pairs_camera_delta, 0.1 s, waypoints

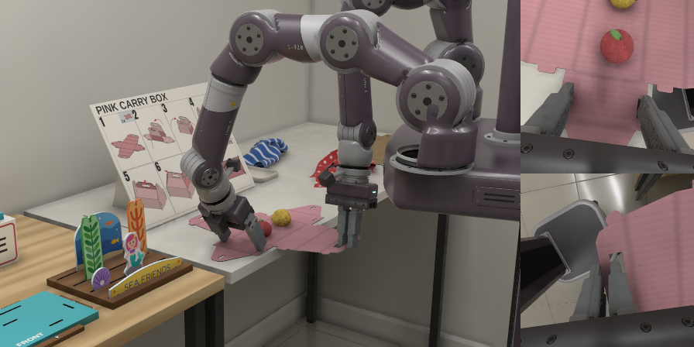R 180 138 1508, -7 99 10, -83 -12 54, 11. L -37 134 1515, 32 65 69, 83 16 -53, 79. Base. Camera 561, 0 -96 -27

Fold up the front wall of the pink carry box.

R: position x=-4 y=-12 z=-2 rotation rx=-3.0 ry=+1.1 rz=-3.1 grip=-4 | L: position x=+1 y=+7 z=+2 rotation rx=-0.8 ry=-0.3 rz=+0.1 grip=+1 | base forward=+0 left=+0 turn_left=+0.0
